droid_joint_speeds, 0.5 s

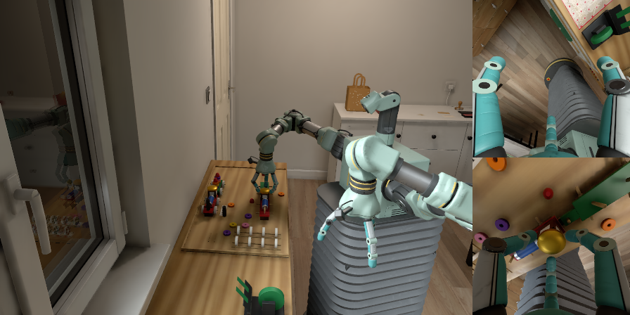R joints 110 80 -112 131 -122 104 11, 334 -381 886, 0 0 -100, -100 -10 0, 52, tips 0 -34 146, 29 17 146, -29 17 146. L joints 148 66 -118 105 -116 141 -48, 364 398 1131, 0 0 -100, 85 -52 0, 142, tips 0 82 147, 71 -41 147, -71 -41 147. Torso joints 297. Base. Camera 849 1094 1697, -23 -89 -39, -97 25 0

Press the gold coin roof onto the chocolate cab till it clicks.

[0.01, 0.00, 0.01, 0.00, 0.01, 0.02, -0.01, 0.67, 0.000, 0.006, 0.000, -0.005, -0.004, 0.000, 0.006, -0.004, 0.000, 0.00, 0.00, 0.00, 0.00, 0.00, 0.00, 0.00, 0.00, 0.000, 0.000, 0.000, 0.000, 0.000, 0.000, 0.000, 0.000, 0.000, 0.000, 0.000, 0.000, 0.000]
